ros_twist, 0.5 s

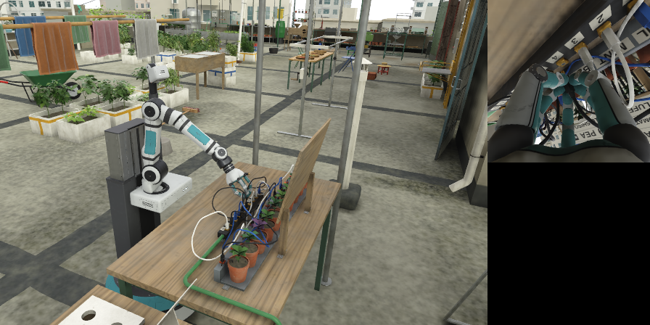R 590 60 85, 68 -8 -73, 73 -7 68, 12, tips 0 -14 142, 11 -3 145, 10 8 142, -10 11 142, -12 -3 145. Base. Camera 1231 -1438 983, -37 84 -40, 91 42 3

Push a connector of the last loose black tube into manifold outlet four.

twist: {linear: {x: 0.026, y: -0.001, z: 0.002}, angular: {x: 0.00, y: 0.00, z: 0.00}}
gripper: {position: 0.027}
thumb: {thumb_x: 0.000, thumb_y: 0.003, thumb_z: 0.000}
index: {index_x: -0.002, index_y: 0.002, index_z: 0.004}
middle: {middle_x: 0.006, middle_y: -0.006, middle_z: -0.002}
ring: {ring_x: -0.001, ring_y: -0.003, ring_z: -0.005}
little: {little_x: 0.000, little_y: 0.010, little_z: -0.002}
cmd_vel: {linear: {x: 0.000, y: 0.000}, angular: {z: 0.000}}
